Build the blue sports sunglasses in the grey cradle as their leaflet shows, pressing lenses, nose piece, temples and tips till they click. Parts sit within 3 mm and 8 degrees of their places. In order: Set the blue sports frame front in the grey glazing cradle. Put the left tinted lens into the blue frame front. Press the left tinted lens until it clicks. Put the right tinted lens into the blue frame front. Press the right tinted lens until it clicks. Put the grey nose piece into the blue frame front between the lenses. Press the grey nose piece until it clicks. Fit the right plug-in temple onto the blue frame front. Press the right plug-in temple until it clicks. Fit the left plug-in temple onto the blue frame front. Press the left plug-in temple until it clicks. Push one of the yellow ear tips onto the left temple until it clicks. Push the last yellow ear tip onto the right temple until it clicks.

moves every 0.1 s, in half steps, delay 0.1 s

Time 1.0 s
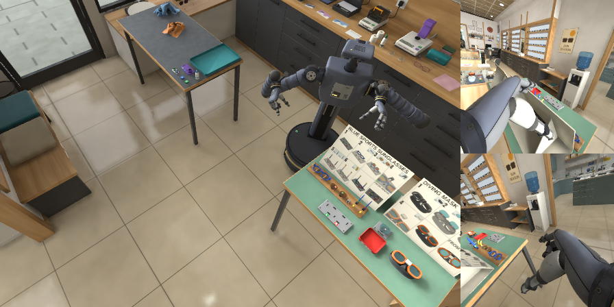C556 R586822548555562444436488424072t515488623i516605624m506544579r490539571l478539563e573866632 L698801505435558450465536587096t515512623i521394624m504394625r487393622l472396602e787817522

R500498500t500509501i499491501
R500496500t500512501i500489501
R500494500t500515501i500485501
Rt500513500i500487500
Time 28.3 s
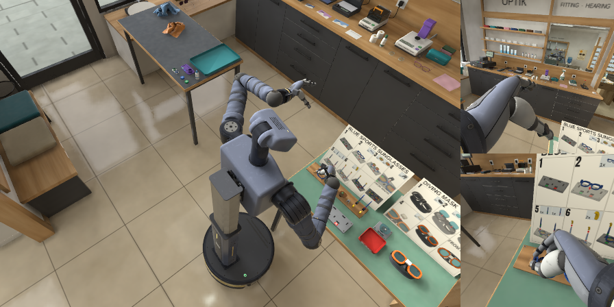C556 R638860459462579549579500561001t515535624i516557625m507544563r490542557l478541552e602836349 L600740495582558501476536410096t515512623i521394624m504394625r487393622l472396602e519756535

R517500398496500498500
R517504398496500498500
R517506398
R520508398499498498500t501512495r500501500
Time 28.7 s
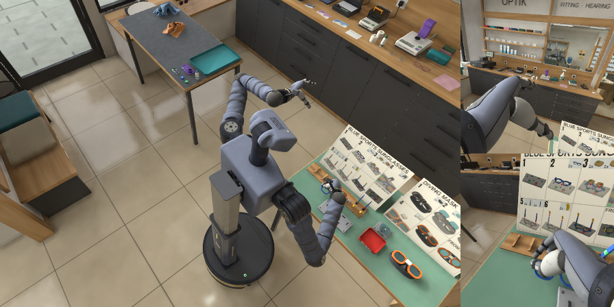C556 R641859436464581547579500562000t516541622i517550623m507545563r490542556l478542551e601830328 L600740495582558501476536410096t515512623i521394624m504394625r487393622l472396602e519756535

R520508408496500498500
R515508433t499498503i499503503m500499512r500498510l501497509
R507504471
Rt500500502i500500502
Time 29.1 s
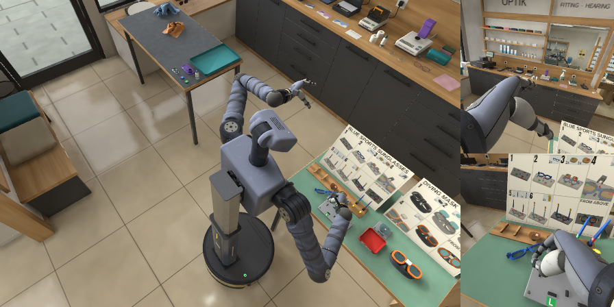C556 R645861417465582545579500562000t515540623i517551624m507544565r490542558l478541552e600821312 L600739495582558501476536410096t515512623i521394624m504394625r487393622l472396602e519756535

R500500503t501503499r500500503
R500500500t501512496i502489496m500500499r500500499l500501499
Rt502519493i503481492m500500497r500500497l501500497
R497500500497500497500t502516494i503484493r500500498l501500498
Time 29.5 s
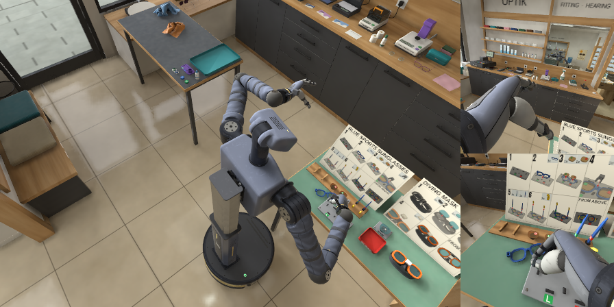C556 R645861416465582545579500562000t515541624i517552626m507544574r490540566l479539559e600820311 L600740495582558501476536410096t515512623i521394624m504394625r487393622l472396602e519755535

R495500504495498491500t501504498i500496498m500500499l501500500
R492500509491494486500t501489500i498511500m500500502r500500502l500500502
R487500513486492480500t500483500i498517500
R484502516484492474500r500500502
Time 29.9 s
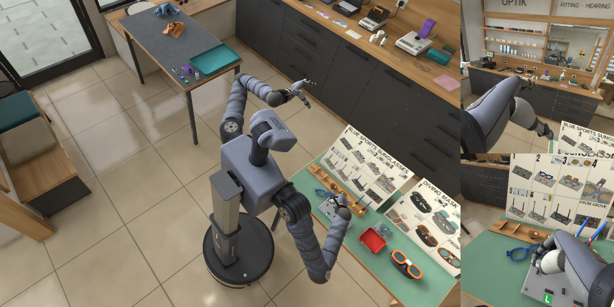C556 R644861417469586541577498563000t515540624i517553625m507544572r490540564l479539558e600821312 L600740495582558501476536410096t515512623i521394624m504394625r487393622l472396602e519755535

R480504519481492471500t500491500
R476506525481492471500
R476506528480490470500
R477508529480490470500
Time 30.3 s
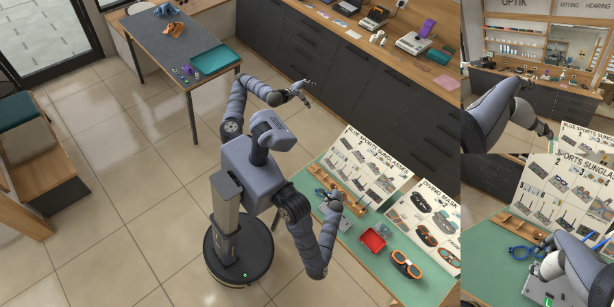C556 R641863421485595527572492569015t515526624i515568625m507544574r490540566l479539559e599825317 L600740495582558501476536410096t515512623i521394624m504394625r487393622l472396602e519755535

R477508529480490470500
R479506528480490470500t500501500
R480506527482492468500
R482506525483492470500
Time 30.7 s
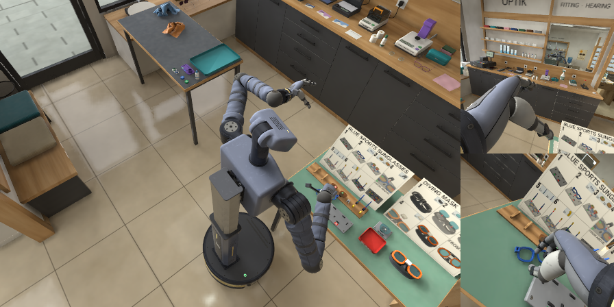C556 R637865426506599511564487576016t515525624i515568625m507544574r490540566l479539559e597831326 L600740495582558501476536410096t515512623i521394624m504394625r487393622l472396602e519755535

R481506524481490471500
R482508522480490470500
R487508521480490470500
R487506519480490470500
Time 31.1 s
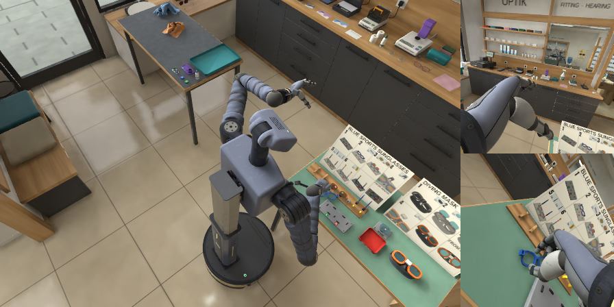C556 R634866431528596498555485582015t515526624i515568625m507544574r490540566l479539559e594836334 L600740495582558501476536410096t515512623i521394624m504394625r487393622l472396602e519755535

R487506516480492470500
R487506516481492471500
R489506515481490471500
R490506513480490470500
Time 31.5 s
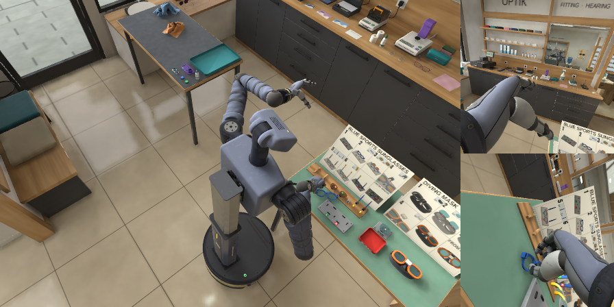C556 R632867435550586487546487588015t515526624i515568625m507544574r490540566l479539559e592839340 L600740495582558501476536410096t515512623i521394624m504394625r487393622l472396602e519755535

R490508510480490470500
R492508506483490473500
R494506505485492476500
R495504504488494479500
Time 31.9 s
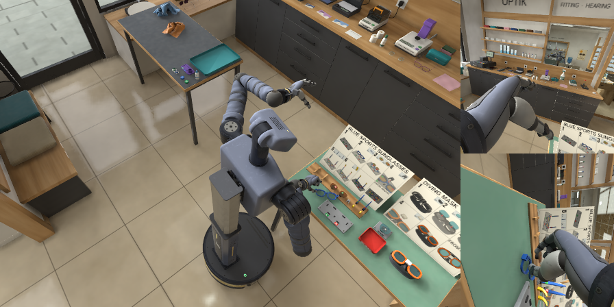C556 R631868437569570479537491593015t515526624i515568625m507544574r490540566l479539559e591840344 L600740495582558501476536410096t515512623i521394624m504394625r487393622l472396602e519755535

R498504501490496485500
R500502500492498491500
R500500500496498495500
Re507498499
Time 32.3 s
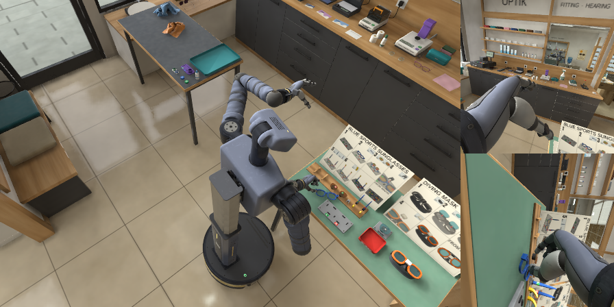C556 R630868437577559476533495594015t515526624i515568625m507544574r490540566l479539559e590840346 L600740495582558501476536410096t515512623i521394624m504394625r487393622l472396602e519755535

hold
hold
hold
hold
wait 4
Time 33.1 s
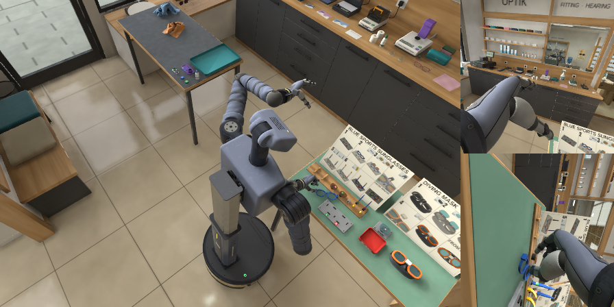C556 R630868437578559477532495594015t515526624i515568625m507544574r490540566l479539559e591840346 L600740495582558501476536410096t515512623i521394624m504394625r487393622l472396602e519756535

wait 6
Rt500500501
hold
hold
hold
hold
R500512500
R500522497503500500500
R500524497
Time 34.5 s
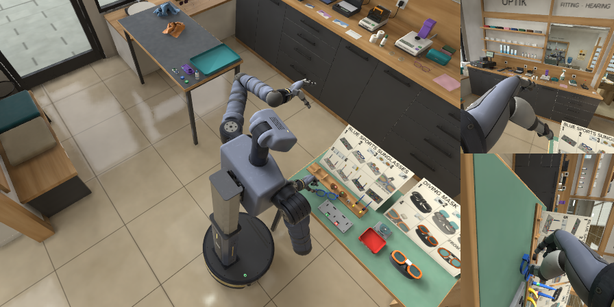C556 R630870438578559477532494594015t515526625i515568625m507544574r490540566l479539559e591840346 L600740495582558501476536410096t515512623i521394624m504394625r487393622l472396602e519756535

R500520497503500500500
R500514500
R500508500
R500504500
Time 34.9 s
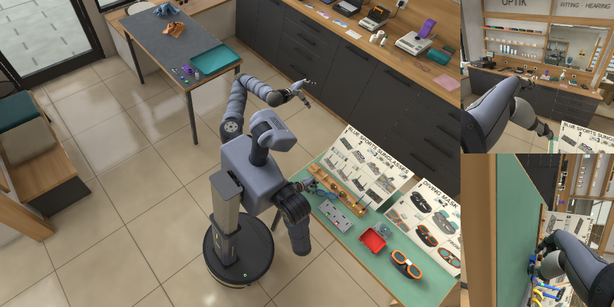C556 R630874437577559478532493594015t515526625i515568625m507544574r490540566l479539559e590840345 L600740495582558501476536410096t515512623i521394624m504394625r487393622l472396602e519756535

hold
hold
Rt500505500i500497500
Rt500506500i500496500
Ri500496500
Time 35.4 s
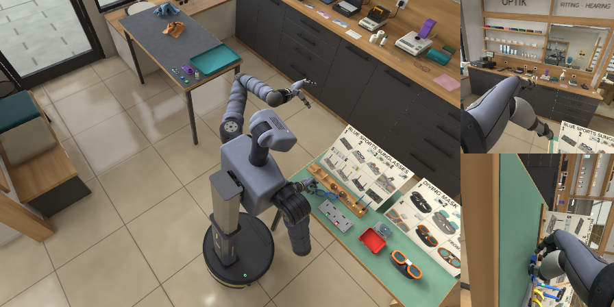C556 R630874437577559478532493594014t515527625i515568625m507544574r490540566l479539559e590840345 L600740495582558501476536410096t515512623i521394624m504394625r487393622l472396602e519756535

Rt500506499i500496500
Rt500505499i500496500
Rt500505500i500496500
Ri501495500
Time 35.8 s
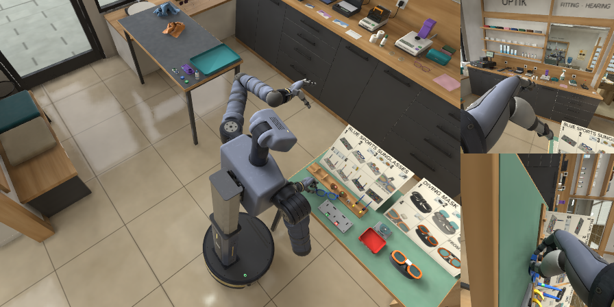C556 R630874437577559478532493594004t515534624i515563626m507544574r490540566l479539559e590840345 L600740495582558501476536410096t515512623i521394624m504394625r487393622l472396602e519756535

Rt500501499i500497499
Rt501508496i502489496m500500498r500500498l500500499
Rt502516493i503483493m500500497r500500497l501500497
Rt502519493i503482493
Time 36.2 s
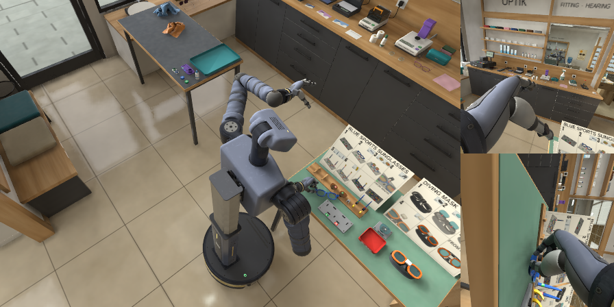C556 R630874437577559478532493594002t515535624i516560625m507544573r490540566l479539559e590840345 L600740495582558501476536410096t515512623i521394624m504394625r487393622l472396602e519756535

Rm500500497r500500497
Rm500500497r500500497l501500497
Rm500500497
Rm500500497r500500497
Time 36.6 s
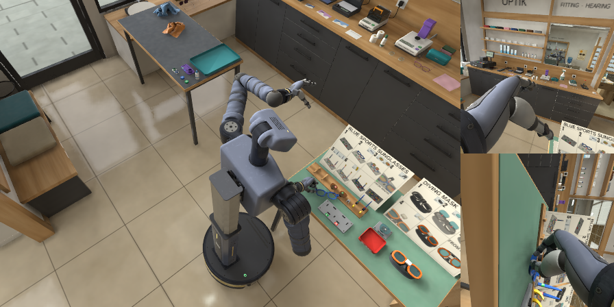C556 R630874437577559478532493594001t515536624i516559625m507544570r490540562l479539556e590840345 L600740495582558501476536410096t515512623i521394624m504394625r487393622l472396602e519756535

R500498500m500500497r500501497l500500498
R493486498
R489474496m500500497r500501498l500501498
R495468494500504500500
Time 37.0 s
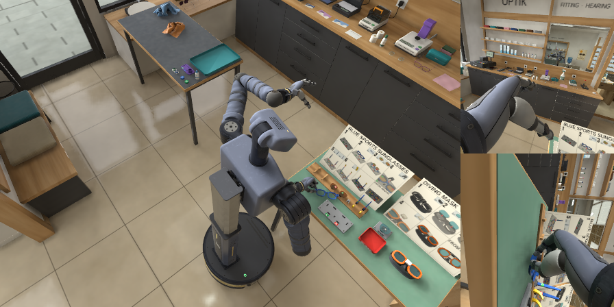C556 R630873437577559478532493594001t515536624i516559625m507544566r490541559l479539553e590840345 L600740495582558501476536410096t515512623i521394624m504394625r487393622l472396602e519756535

R504464489500508500500m500500497r500501498l500501499
R522464479498516501500
R540466467496526501500e510498510
R547472456496532501500m500501500r499501499l500501499
